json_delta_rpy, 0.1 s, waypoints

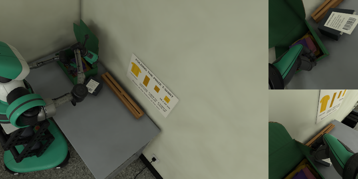R 619 24 270, 40 33 -86, 45 -88 -13, 0, tips 15 39 124, 21 52 125, 3 53 124, -13 54 121, -28 50 109. L 456 110 95, -31 0 -95, -95 0 31, 0, tips 16 -40 123, 21 -53 125, 4 -55 124, -13 -55 123, -27 -53 109. Base. Camera -49 -825 1534, 48 30 -82, 74 -64 19

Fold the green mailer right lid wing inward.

{"right": {"position": {"x": -5.3, "y": 16.6, "z": 0.2}, "rotation": {"roll": 5.7, "pitch": 2.7, "yaw": -16.8}, "thumb": {"thumb_x": 3.3, "thumb_y": 23.7, "thumb_z": -10.7}, "index": {"index_x": -1.3, "index_y": -11.7, "index_z": -5.1}, "middle": {"middle_x": 0.6, "middle_y": -5.4, "middle_z": -2.6}, "ring": {"ring_x": 1.0, "ring_y": -5.9, "ring_z": -2.5}}, "left": {"position": {"x": -0.5, "y": 0.3, "z": -0.2}, "rotation": {"roll": 0.0, "pitch": 0.1, "yaw": 0.1}, "thumb": {"thumb_x": 2.0, "thumb_y": -17.0, "thumb_z": -7.0}, "index": {"index_x": -0.9, "index_y": 9.8, "index_z": -3.9}, "middle": {"middle_x": 0.4, "middle_y": 3.1, "middle_z": -1.2}, "ring": {"ring_x": 0.4, "ring_y": 2.4, "ring_z": -0.9}, "little": {"little_x": 0.0, "little_y": 0.1, "little_z": 0.0}}, "base": {"forward": 0.2, "left": 0.1, "turn_left": 0.0}}
